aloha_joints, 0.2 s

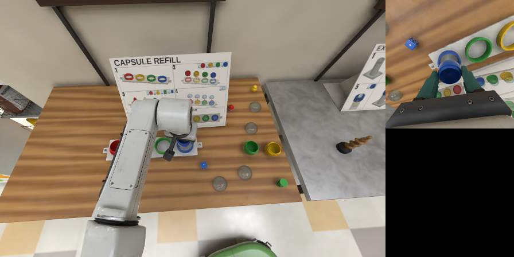R joints -82 61 96 102 -61 -80 3, 740 149 86, 16 -7 -99, 42 91 0, 55. Torso joints 545. Base. Head -15 62. Camera 504 178 607, 45 -12 -88, -26 -97 0
[-1.436, 1.068, 1.684, 1.786, -1.062, -1.404, 0.059, 0.58, 0.545, 0.000, 0.000, 0.000, -0.262, 1.081]

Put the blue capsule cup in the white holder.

[-1.436, 1.053, 1.696, 1.770, -1.047, -1.390, 0.067, 0.51, 0.545, 0.000, 0.000, 0.000, -0.262, 1.079]
